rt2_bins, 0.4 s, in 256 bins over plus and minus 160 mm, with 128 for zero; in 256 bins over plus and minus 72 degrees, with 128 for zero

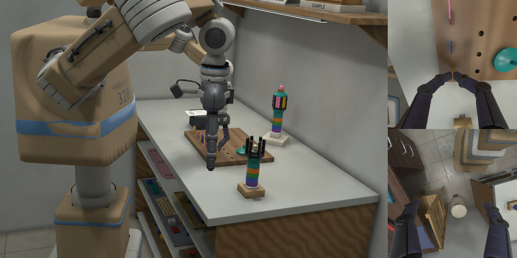R 313 -264 354, 0 0 -100, 0 100 0, 126, tips 0 -74 146, 0 74 147. L 375 464 65, 0 0 -100, 95 31 0, 0, tips 0 8 145, 0 -6 146. Base. Camera 269 -1119 701, 1 94 -34, 100 1 5

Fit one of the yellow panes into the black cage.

0 128 128 128 128 128 128 0 128 128 128 128 128 128 131 120 156 128 128 131 255 128 128 128 128 128 128 128 128 128
